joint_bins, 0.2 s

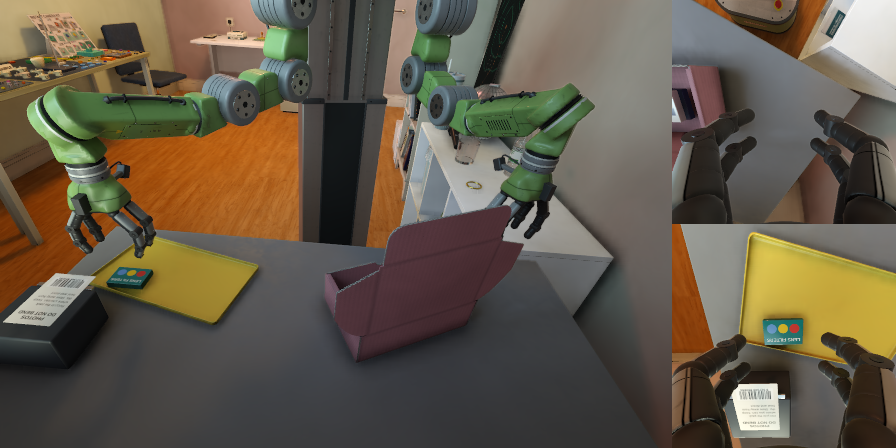R joints 50 0 70 31 45 -127 -80, 389 -564 103, 0 0 -100, 26 97 0, 83, tips 19 -50 146, 18 50 146, -18 50 146, -18 -50 146. L joints 4 -15 80 45 56 -143 -28, 504 229 142, 0 0 -100, -17 98 0, 66, tips 19 41 147, 18 -41 147, -18 -41 147, -18 41 147. Torso joints 675. Base. Camera 987 -275 541, -80 21 -57, 21 98 6

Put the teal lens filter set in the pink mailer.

127 131 108 131 115 149 116 169 128 128 128 128 128 128 128 128 128 128 128 128 128 128 128 128 128 128 128 134 128 128 128 128 128 128 128 128 128 128 128 128 128 128 128 128
